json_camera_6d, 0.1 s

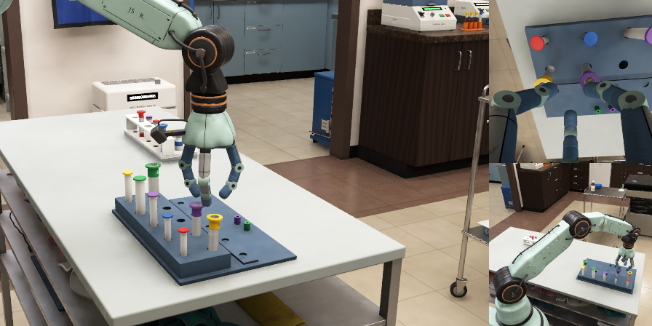R -62 52 1184, -1 95 31, 11 -31 95, 37, tips 0 -27 147, 23 13 147, -23 14 147. Base. Camera 540, 2 -95 -31
{"arm": {"position": [-0.062, 0.052, 1.184], "rotation": [-0.994, -0.046, 0.097, 0.107, -0.307, 0.946], "gripper": 0.037, "thumb": [0.000, -0.027, 0.147], "index": [0.023, 0.013, 0.147], "middle": [-0.023, 0.014, 0.147]}, "base": [0.000, 0.000, 0.000]}

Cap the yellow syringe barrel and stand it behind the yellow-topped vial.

{"arm": {"position": [-0.054, 0.064, 1.154], "rotation": [-0.994, -0.043, 0.098, 0.106, -0.304, 0.947], "gripper": 0.038, "thumb": [0.000, -0.027, 0.147], "index": [0.023, 0.013, 0.147], "middle": [-0.023, 0.014, 0.147]}, "base": [0.000, 0.000, 0.000]}
